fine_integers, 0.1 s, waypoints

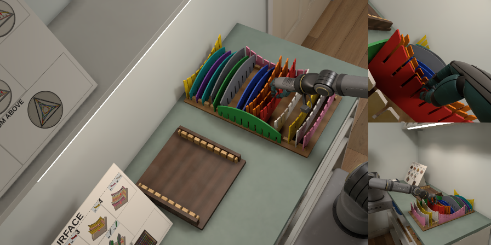R 456 -266 91, 30 -1 -95, 95 1 30, 0, tips 13 32 104, 17 44 106, 3 45 106. Base. Camera 10 623 1453, 40 -40 -83, -83 -55 -14
45612,-26581,9094,20402,20567,3027,0,1259,3228,10429,1693,4406,10581,266,4469,10551,0,0,0

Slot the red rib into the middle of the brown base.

45649,-26733,15181,20501,20577,3279,70,1399,4495,10030,1655,3520,10243,324,3998,10330,5,0,-1
